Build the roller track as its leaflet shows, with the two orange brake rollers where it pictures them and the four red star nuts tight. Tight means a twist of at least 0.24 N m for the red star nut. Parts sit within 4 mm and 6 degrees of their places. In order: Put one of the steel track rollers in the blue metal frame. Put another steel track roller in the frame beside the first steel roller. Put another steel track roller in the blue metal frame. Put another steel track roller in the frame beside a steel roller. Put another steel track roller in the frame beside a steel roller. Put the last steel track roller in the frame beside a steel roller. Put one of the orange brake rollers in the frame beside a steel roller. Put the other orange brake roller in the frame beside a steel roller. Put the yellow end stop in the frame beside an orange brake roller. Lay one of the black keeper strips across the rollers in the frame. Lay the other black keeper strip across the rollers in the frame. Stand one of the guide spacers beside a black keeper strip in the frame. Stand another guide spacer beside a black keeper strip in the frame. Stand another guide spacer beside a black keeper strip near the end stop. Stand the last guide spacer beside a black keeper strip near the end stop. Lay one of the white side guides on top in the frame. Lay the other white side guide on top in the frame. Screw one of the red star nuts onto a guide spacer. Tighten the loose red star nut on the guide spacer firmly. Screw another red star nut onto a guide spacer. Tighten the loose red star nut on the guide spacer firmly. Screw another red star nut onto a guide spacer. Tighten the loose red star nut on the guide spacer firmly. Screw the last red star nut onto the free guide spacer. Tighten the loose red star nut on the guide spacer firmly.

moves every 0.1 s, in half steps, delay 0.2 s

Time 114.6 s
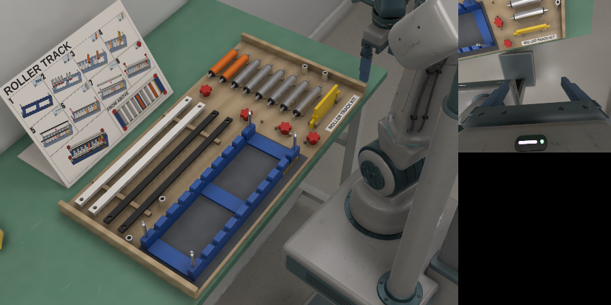C549 R579753534500600501567499574110e581653456

hold
B495500494
B484500481
B472501465
B468501460
B476501469
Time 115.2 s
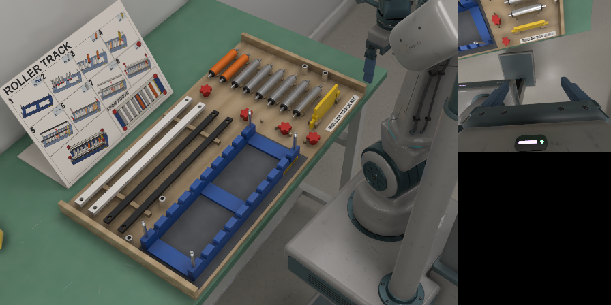C549 R583753532500600500569499572110e583653455

hold
hold
hold
hold
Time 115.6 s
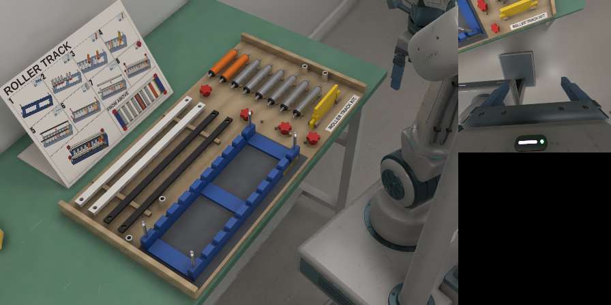C549 R597753526500600501574500567110e590653448

hold
hold
E501500
E516499
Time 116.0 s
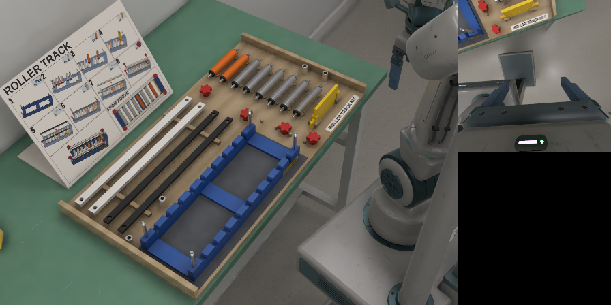C549 R595753527500600501574499567110e590653449

E544497
E574495
E592493
E588494
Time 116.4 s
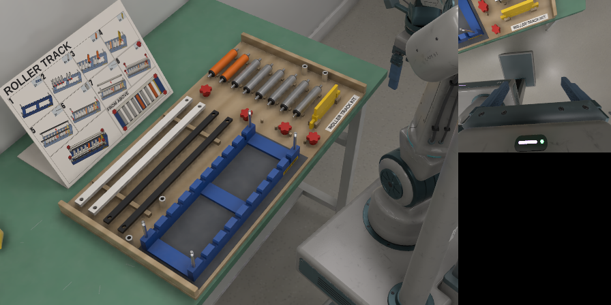C549 R595753527500600501574499568110e590653449

E563496
hold
hold
hold
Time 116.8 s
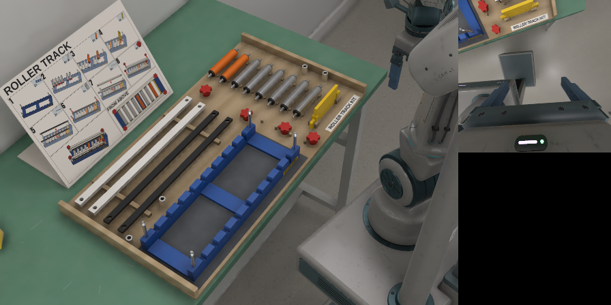C549 R595753527500600501574499567110e590653449

hold
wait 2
R477484503500498500500
R451470505500496500500
R421468508500494500500
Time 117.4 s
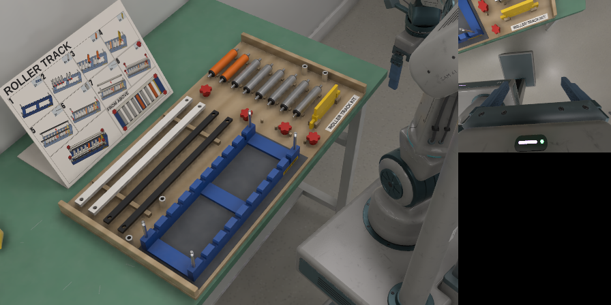C549 R595753527500600501574500567110e590653449

R403478509500494500500
R392484511500494500500
R390486512500494500500
R390488512498492501500
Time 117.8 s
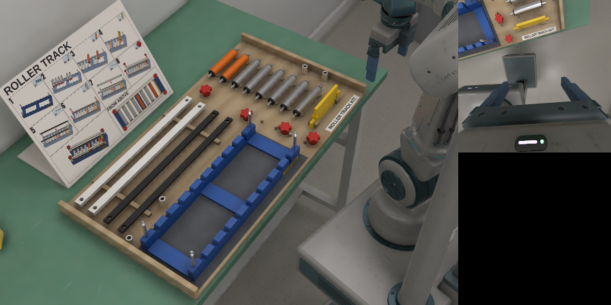C549 R579747529500600501571499570110e590653448

R390488512498492501500
R390488512500492500500
R390486512500492500500
R390488512498492501500
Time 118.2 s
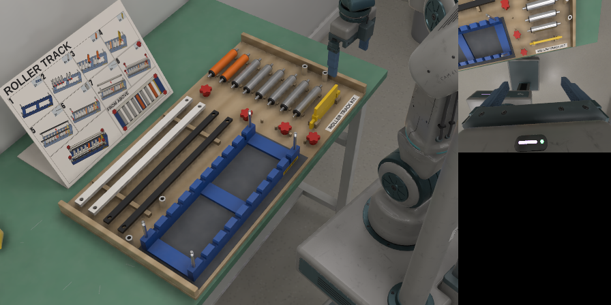C549 R557744531501600500568499574110e585653453

R390488512498492501500
R392488511501494502500
R392488511501494502500
R393490512501494502500
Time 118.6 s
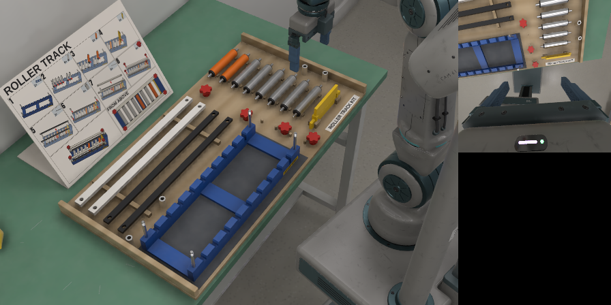C549 R535742534501600500564500577110e576654461

R399496513500492500500
R421508508
R448516505498496501500
R477514503
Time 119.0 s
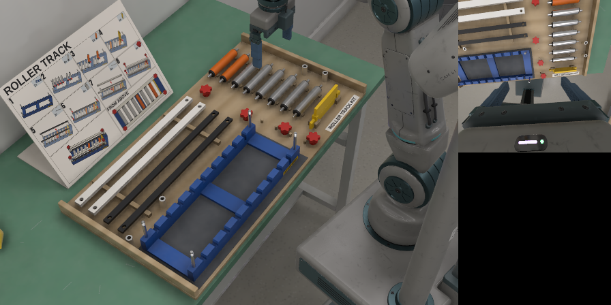C549 R514740536501600500560499580110e566656468

hold
hold
hold
hold
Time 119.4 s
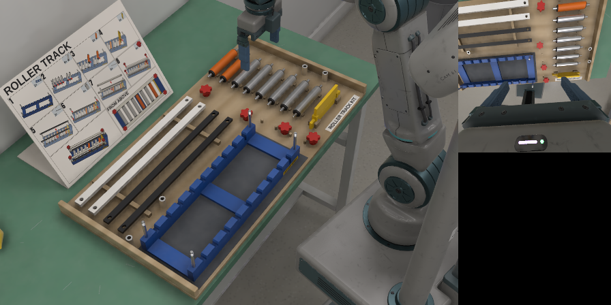C549 R509743537500600499559500581110e561658471

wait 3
R513508510500516500500
R526520520500536500460
R539544533500552500460
R545566538502560499460
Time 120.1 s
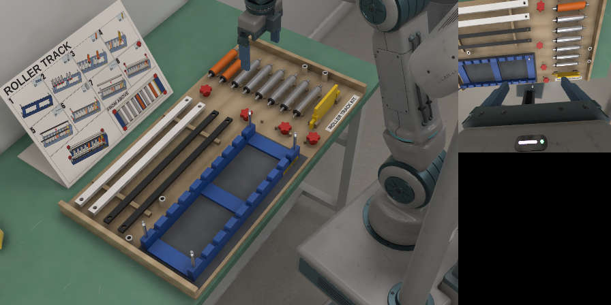C549 R510743537500600500562500579110e561658471

R547580542502564499461
R549582540502566499500
R550582542500566500500
R549582540501566502500
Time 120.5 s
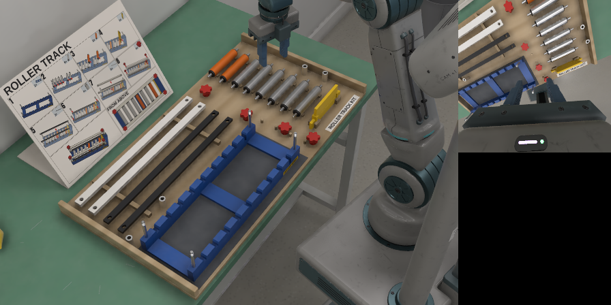C549 R519755544500600500587500549034e559660476

R549582543503566500500
R549582540502566499500
R547582542500566500500
R549582540501564502500
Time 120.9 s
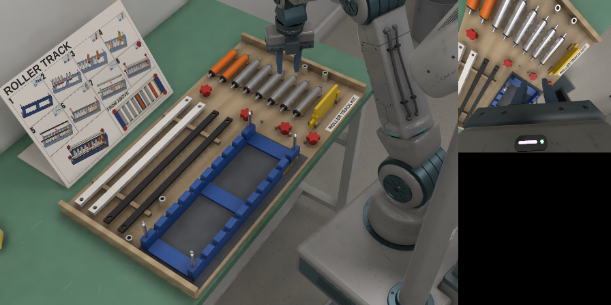C549 R527769552500600500599500511031e554664484

R549584540503562500500
R545584536502560499500
R532572528500544500500
R521554517500526500500
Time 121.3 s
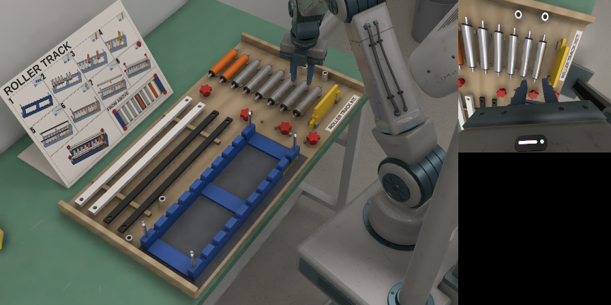C549 R538788561500600501592500461031e549671495

R509528508501512502500
hold
R500502500
hold
